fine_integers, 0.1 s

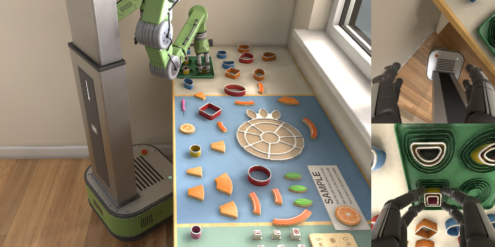R 360 -104 31, 11 -8 -99, 58 82 0, 31, tips 19 -24 146, 18 23 147, -18 23 146, -18 -24 146. L 239 186 67, 0 0 -100, 11 -99 0, 126, tips 18 74 147, 18 -74 147, -18 -74 147, -18 74 147. Base. Camera -647 -1241 825, 50 63 -60, 79 -61 2
35951,-10363,3066,9115,28690,-678,3101,1889,-2385,14644,1842,2316,14670,-1842,2341,14635,-1842,-2441,14646,23924,18568,6721,31327,1791,-12,12610,1844,7400,14657,1842,-7408,14653,-1842,-7408,14653,-1842,7408,14653,0,0,0

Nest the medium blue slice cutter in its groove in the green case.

35943,-10440,4040,9112,28687,-680,4383,1889,-3185,14644,1842,3216,14670,-1842,3141,14635,-1842,-3241,14646,23921,18571,6724,31328,1791,-34,12610,1844,7400,14657,1842,-7408,14653,-1842,-7408,14653,-1842,7408,14653,-8,6,-1
